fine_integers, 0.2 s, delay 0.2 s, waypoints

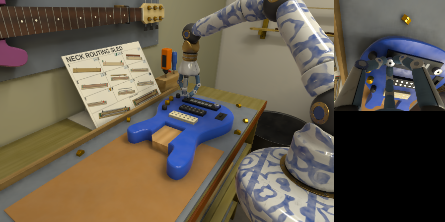R 559 -243 89, 1 0 -100, -97 26 -1, 17, tips 0 -14 146, 16 9 146, -14 9 146. Base. Camera 139 558 459, 49 -75 -45, -83 -56 3
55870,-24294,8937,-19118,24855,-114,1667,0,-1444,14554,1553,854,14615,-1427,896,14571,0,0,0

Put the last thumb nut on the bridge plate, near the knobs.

55876,-24285,8518,-19146,24889,57,248,0,-1008,14401,733,426,14292,-876,660,14348,10,92,0
